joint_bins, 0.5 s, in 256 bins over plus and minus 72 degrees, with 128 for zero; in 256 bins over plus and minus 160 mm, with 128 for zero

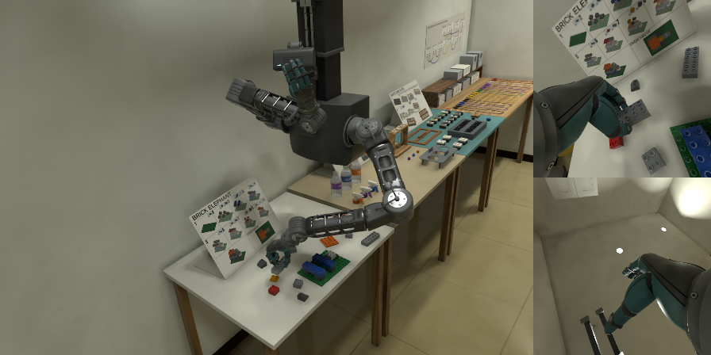R joints 126 -7 -97 94 -25 -96 -31, 396 159 1603, 11 -41 91, 63 73 25, 96, tips 15 -12 123, 21 106 124, 4 106 125, -13 107 122. L joints 50 46 -77 103 78 -46 -31, 451 87 847, 0 1 -100, -19 98 1, 26, tips 15 -24 124, 24 -65 126, 6 -66 125, -10 -42 57. Torso joints 402. Base. Camera 1350 999 1862, -62 -64 -44, -68 73 -11

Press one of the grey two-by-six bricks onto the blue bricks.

128 128 128 128 128 128 128 255 128 128 128 128 128 128 128 128 128 128 128 128 119 159 129 156 139 130 106 32 128 128 128 128 128 128 128 128 128 128 127 127 128 128 128 128
